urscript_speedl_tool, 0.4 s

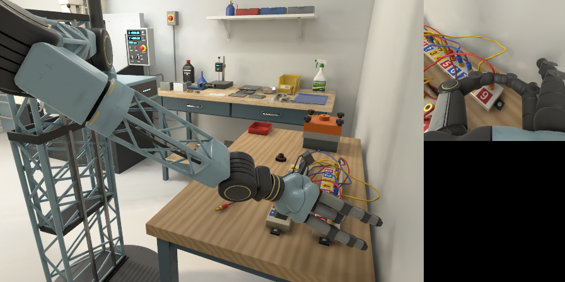R 304 390 588, 90 39 17, 20 -3 -98, 0, tips 0 -12 157, 30 95 176, 0 6 160, -30 95 176. Base. Camera 1350, 0 35 94, 100 0 0

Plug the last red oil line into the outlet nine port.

speedl(in_tool([0.050, 0.002, -0.042, 0.00, 0.00, 0.00]), a=5)
rq_move(215)
set_thumb([0.000, -0.069, 0.024])
set_index([0.000, 0.058, -0.036])
set_middle([0.000, 0.103, 0.043])
set_ring([0.000, 0.064, -0.041])
set_base([0.000, 0.000, 0.000])
